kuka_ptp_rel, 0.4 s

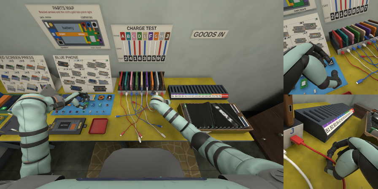R joints 29 12 -37 82 22 -120 171, 503 -176 814, 42 5 -91, 10 -99 0, 0, tips 14 35 91, 19 41 92, 6 36 56. L joints 2 26 23 130 94 -108 61, 377 286 1012, 3 -57 -82, -100 -4 0, 14, tips 14 -21 91, 14 -58 91, 6 -37 62. Torso joints 319. Base. Head 0 49. Camera 98 1 1442, 62 0 -79, 0 -100 0

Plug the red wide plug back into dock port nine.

R: PTP_REL {A1 -5.52, A2 -0.17, A3 1.74, A4 7.78, A5 -3.01, A6 -2.55, A7 -2.46}
R: SET_middle({middle_x 0.0, middle_y 0.5, middle_z -1.1})
L: GRIP(14.6)
